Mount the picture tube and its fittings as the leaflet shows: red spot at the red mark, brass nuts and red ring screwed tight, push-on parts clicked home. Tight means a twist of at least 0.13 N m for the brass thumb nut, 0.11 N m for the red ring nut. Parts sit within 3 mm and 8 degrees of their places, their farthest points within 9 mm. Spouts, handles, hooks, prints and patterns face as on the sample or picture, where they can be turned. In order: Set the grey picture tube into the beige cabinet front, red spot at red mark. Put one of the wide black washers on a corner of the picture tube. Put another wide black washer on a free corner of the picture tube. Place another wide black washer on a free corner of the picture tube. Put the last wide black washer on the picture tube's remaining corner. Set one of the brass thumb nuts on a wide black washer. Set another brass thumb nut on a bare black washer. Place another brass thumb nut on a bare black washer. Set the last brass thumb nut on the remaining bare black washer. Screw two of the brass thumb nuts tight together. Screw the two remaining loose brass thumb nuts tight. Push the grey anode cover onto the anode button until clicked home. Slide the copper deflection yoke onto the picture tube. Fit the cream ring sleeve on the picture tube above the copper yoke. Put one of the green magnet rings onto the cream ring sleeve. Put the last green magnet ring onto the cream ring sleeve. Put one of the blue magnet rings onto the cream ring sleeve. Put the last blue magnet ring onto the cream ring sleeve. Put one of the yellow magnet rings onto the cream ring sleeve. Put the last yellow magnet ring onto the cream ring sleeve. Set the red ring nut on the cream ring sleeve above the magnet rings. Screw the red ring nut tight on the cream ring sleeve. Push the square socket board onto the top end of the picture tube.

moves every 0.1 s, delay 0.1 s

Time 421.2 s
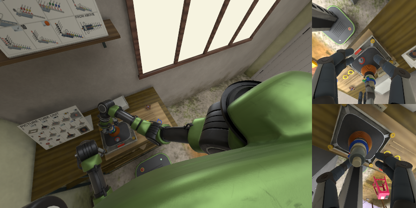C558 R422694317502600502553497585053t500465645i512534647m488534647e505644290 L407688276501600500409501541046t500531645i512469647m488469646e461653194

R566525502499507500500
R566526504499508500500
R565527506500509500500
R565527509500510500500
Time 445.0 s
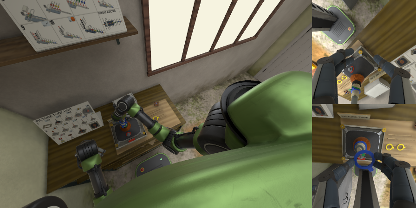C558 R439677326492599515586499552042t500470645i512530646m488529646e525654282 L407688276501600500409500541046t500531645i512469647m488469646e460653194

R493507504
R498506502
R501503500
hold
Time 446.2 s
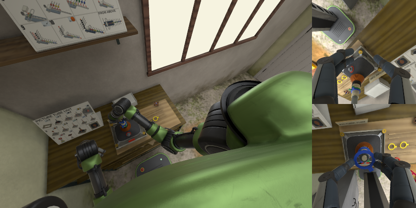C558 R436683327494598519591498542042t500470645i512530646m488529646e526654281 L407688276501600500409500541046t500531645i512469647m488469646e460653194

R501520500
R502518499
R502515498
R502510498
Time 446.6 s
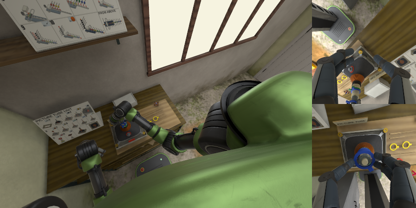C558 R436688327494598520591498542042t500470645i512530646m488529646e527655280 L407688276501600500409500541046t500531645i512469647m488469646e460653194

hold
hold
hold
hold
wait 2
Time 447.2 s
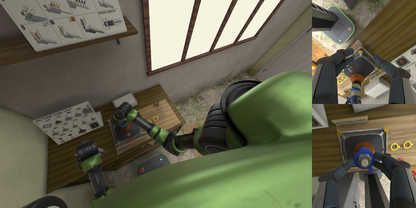C558 R436690327493598520591498542042t500470645i512530646m488529646e528655279 L407688276501600500409500541046t500531645i512469647m488469646e460653194

R501501500499500499500
R501503500498500499500
R501505500497500499500
R501506500
R501506499
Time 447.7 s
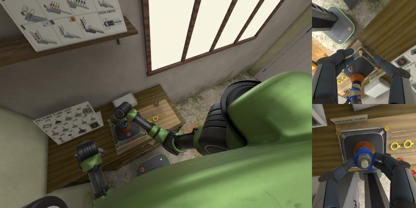C558 R436692327494598517591498542042t500470645i512530646m488529646e527655280 L407688276501600500409500541046t500531645i512469647m488469646e460653194

R501505499
R501504499
R500502500
R500501501
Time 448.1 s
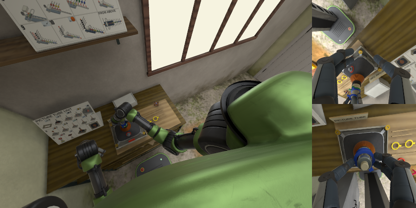C558 R436694327495598517591498542042t500470645i512530646m488529646e527655280 L407688276501600500409500541046t500531645i512469647m488469646e460653194

R500500501499499499500
R500501501498500499500
R500501501496500498500
R500501501495500497500
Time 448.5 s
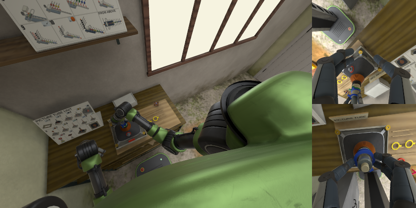C558 R436694327495599516591498542042t500470645i512530646m488529646e527655280 L407688276501600500409500541046t500531645i512469647m488469646e460653194

R500500501494500497500
R500500500494500497500
R501501500494500497500
hold
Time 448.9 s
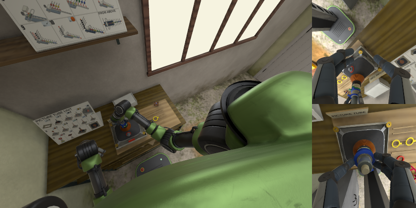C558 R436694328499600509591497542042t500470645i512530646m488529646e524654283 L407688276501600500409500541046t500531645i512469647m488469646e460653194

hold
hold
hold
R501504499499500499500
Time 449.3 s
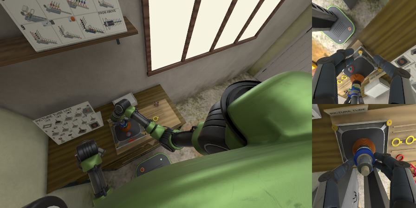C558 R436695328500600506591497542042t500470645i512530646m488529646e523653284 L407688276501600500409500541046t500531645i512469647m488469646e460653194

R501509499498500499500
R501513499498500499500
R501513499
R501509499
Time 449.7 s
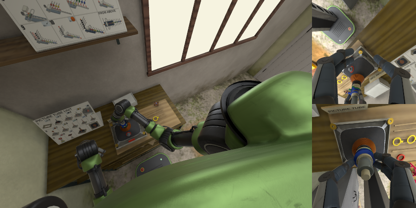C558 R436698327501600504591497542042t500470645i512530646m488529646e522653284 L407688276501600500409500541046t500531645i512469647m488469646e460653194

hold
hold
hold
Rt500507499i500492499m500493499
Rt500502500i500497500m500498500
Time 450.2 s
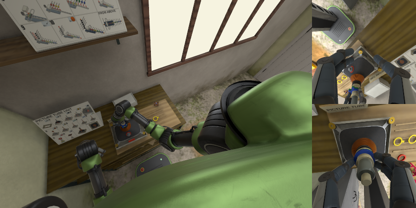C558 R436699327501600504591497542042t500470645i512530646m488529646e522653284 L407688276501600500409500541046t500531645i512469647m488469646e460653194

Rt500499500i500501500m500501500
Rt500498500i500502500m500502500
Rt500497500i500504500m500503500
Rm500503500
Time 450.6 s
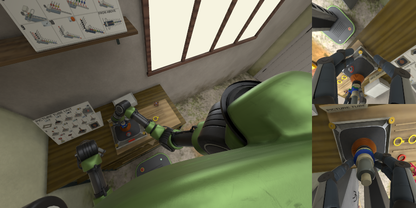C558 R436699327501600504591497542047t500468645i512532647m488530647e522653284 L407688276501600500409500541046t500531645i512469647m488469646e460653194

Ri500502500m500503500
Rt500498500
Rm500502500
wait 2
R501491499t500499500i500501500m500501500
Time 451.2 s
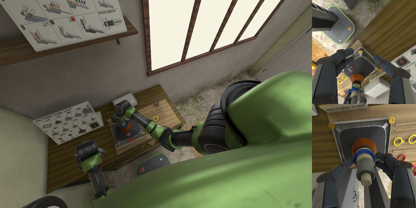C558 R436699327501600504591497542052t500465645i512534647m488534646e522653284 L407688276501600500409500541046t500531645i512469647m488469646e460653194

R502483498501498501500
R511476496502491503500
R522476493503483504500
R534485491504473506500
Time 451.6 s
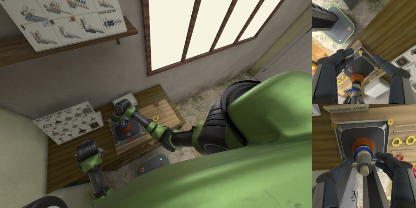C558 R439694326499600506587498549053t500464645i512535647m488534646e525654283 L407688276501600500409501541046t500531645i512469647m488469646e460653194

R542496491506466507500
R547504493508462507500
R548507496511462508500
R548506500513463508500
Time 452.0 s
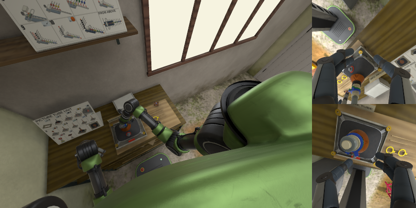C558 R450693325489599511566499575053t500464645i512535647m488535646e532656279 L407688276501600500409500541046t500531645i512469647m488469646e460653194

R548506505515464507500
R545507511517465505500
R541511515518465503500
R534517517518466500500
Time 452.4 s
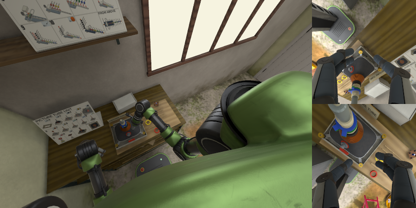C558 R466696328474594522528486595053t500464645i512535647m488535646e544658271 L407688276501600500409500541046t500531645i512469647m488469646e460653194

R529524519518466496500
R523529519517466493500
R519533519516466491500
R516535519514467489500
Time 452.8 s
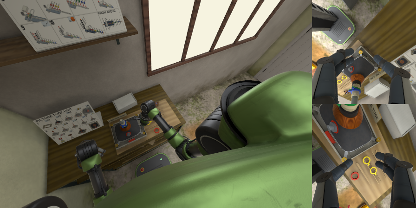C558 R474704334469591528490467594053t500464645i512535647m488535646e545658269 L407688276501600500409500541046t500531645i512469647m488469646e460653194

R515536518512467486500
R514537518510467484500
R513538518508466483500
R511539519505466483500
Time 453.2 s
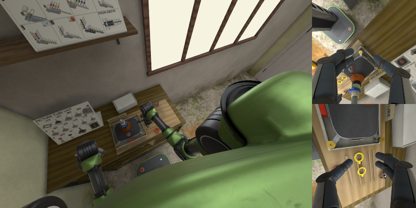C558 R478715340472592529457461582053t500464645i512535647m488535646e543657272 L407688276501600500409500541046t500531645i512469647m488469646e460653194

R510540519503466482500
R509541518500467482500
R508541517497469482500
R506538513492475483500
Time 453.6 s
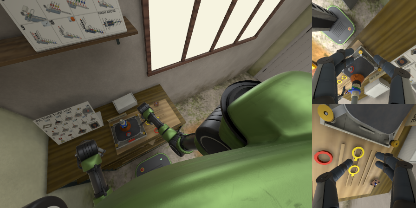C558 R482728346481596522424471558053t500464645i512535647m488535646e537656279 L407688276501600500409500541046t500531645i512469647m488469646e460653194

R504533510487483483500
R502526506486490485500
R501520503487495488500
R501513500491498492500
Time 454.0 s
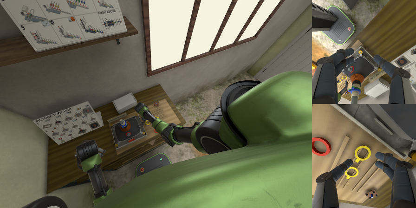C558 R483739349495600507410493544053t500464645i512535647m488535646e526652291 L407688276501600500409500541046t500531645i512469647m488469646e460653194

hold
hold
R501500499
hold
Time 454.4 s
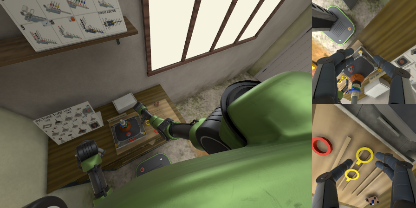C558 R483742348500600501410500543053t500464645i512535647m488535646e520648298 L407688276501600500409500541046t500531645i512469647m488469646e460653193

hold
hold
R500506501499500500500
R500513501
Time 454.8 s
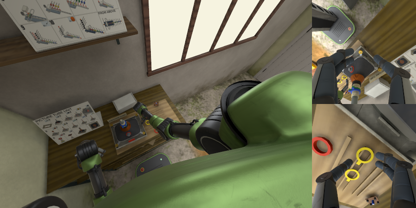C558 R483742349500600501410500543053t500464645i512535647m488535646e519648298 L407688276501600500409500541046t500531645i512469647m488469646e460653193

R500518501
R500518500
R500515499
R501510499
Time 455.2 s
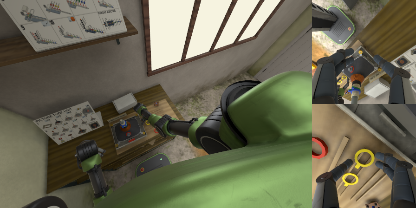C558 R483748349500600500410501543053t500464645i512535647m488535646e515645303 L407688276501600500409500541046t500531645i512469647m488469646e460653193

R501506499
R501503499
hold
hold
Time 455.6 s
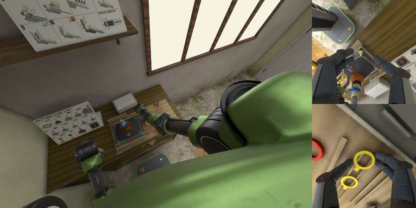C558 R483749349500600500410500543053t500464645i512535646m488534646e514644304 L407688276501600500409500541046t500531645i512469647m488469646e460653194

hold
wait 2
R501500499t500505500i500495500m500496500
R501499499
Rm500495500
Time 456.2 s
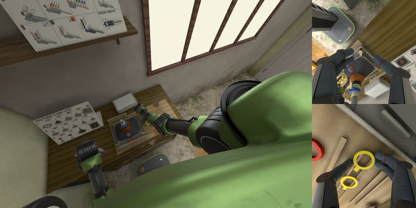C558 R483749349500600500410500543050t500466645i512534646m488533646e514644304 L407688276501600500409500541046t500531645i512469647m488469646e460653194

Rt500505500i500501500m500495500
Rt500505500i500501500
Rt500502500i500497500m500499500
Rt500505499i500492499m500495499
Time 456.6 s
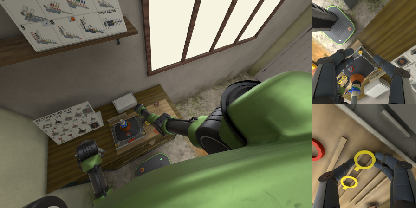C558 R483749349500600500410500543045t500470646i512534646m488531647e514644304 L407688276501600500409500541046t500531645i512469647m488469646e460653193

Rt500509497i500489498m500491498
R501496499501500501500
R501489499504500503500t500510497i500490498m500490498
R501481498507501506500t500509498
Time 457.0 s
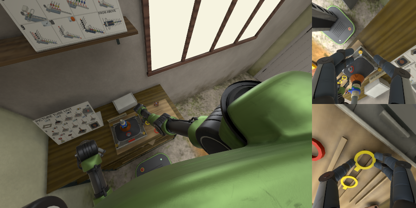C558 R483748349499600501410499543042t500471645i512531646m488530646e516646302 L407688276501600500409501541046t500531645i512469647m488469646e460653193

R501473495510503508500
R498466488510509511500
R494459478509517514500
R488454470506524517500
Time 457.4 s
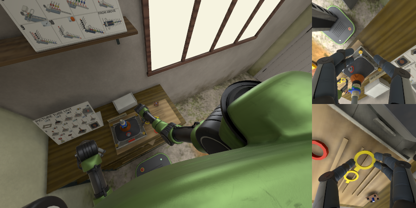C558 R482740347491599510413487547042t500471645i512531646m488530646e525652292 L407688276501600500409500541046t500531645i512469647m488469646e460653193

R484452464502530519500
R480450463498533521500
R478450464495534521500
R475449467492534520500
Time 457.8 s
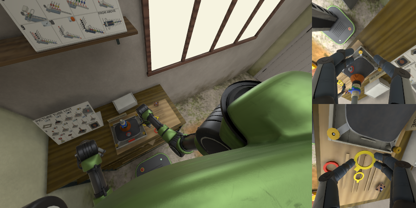C558 R477725337476595519437470571042t500471645i512531646m488530646e537656278 L407688276501600500409500541046t500531645i512469647m488469646e460653194

R473449470489533518500
R470449474486533516500
R468449479484534513500
R466450483483534509500
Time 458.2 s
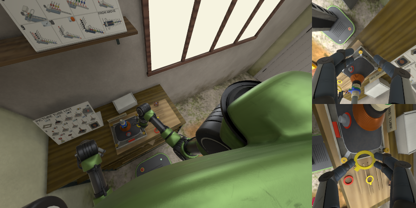C558 R467709328465592520474470592042t500471645i512531646m488530646e542657272 L407688276501600500409500541046t500531645i512469647m488469646e460653194

R465451488482534506500
R465453492483534502500
R464455496483535499500
R464456499484536497500
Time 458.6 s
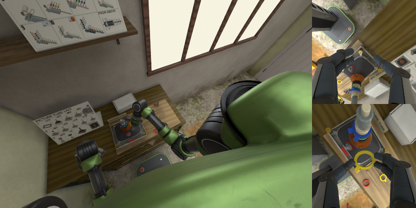C558 R456694325467593516512487598042t500471645i512531646m488530646e539657275 L407688276501600500409500541046t500531645i512469647m488469646e460653194

R462457501486537495500
R461460504488538494500
R460466505490539493500
R466478506493533494500
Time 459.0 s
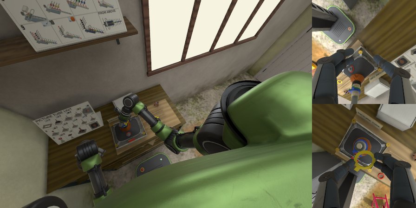C558 R444680326478597513550499586042t500471645i512531646m488530646e530655281 L407688276501600500409500541046t500531645i512469647m488469646e460653194

R477494505495522495500
R488504503497511496500
R496507501
hold
